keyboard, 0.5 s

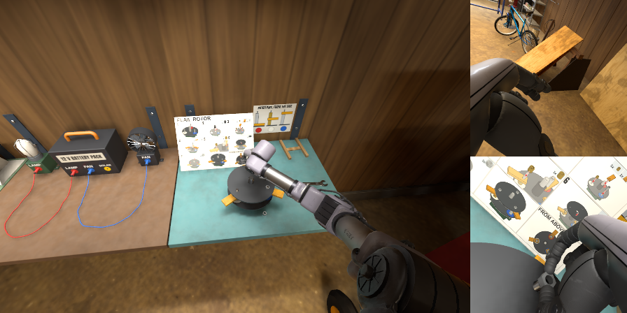R 68 719 649, 0 100 0, -27 0 96, 5, tips 15 31 109, 22 57 109, 5 45 63, -12 43 56, -28 40 51. L -563 333 -273, -82 57 3, 3 0 100, 96, tips 15 12 123, 26 -105 124, 5 -106 125, -16 -106 122, -40 -102 103. Base. Head -58 45. Camera 854, 0 71 71, 100 0 0

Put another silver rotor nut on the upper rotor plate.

R> f5 w2 x5
